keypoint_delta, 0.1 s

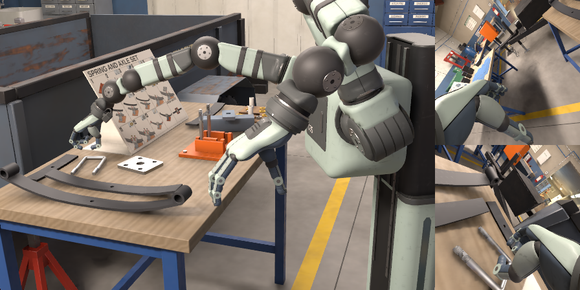R -406 532 1472, 0 100 1, -100 0 8, 14, tips 14 21 90, 14 58 91, 5 37 62, -8 34 55. L 36 330 712, 0 100 0, 99 0 13, 81, tips 13 10 103, 18 -89 104, 3 -89 105, -11 -90 102. Base. Camera 1388, -1 34 94, 100 3 0

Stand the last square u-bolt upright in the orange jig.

R501499499495500502504500501t500499500i500499500m500500500r500500499 L501500499500500501500500501 B510474517
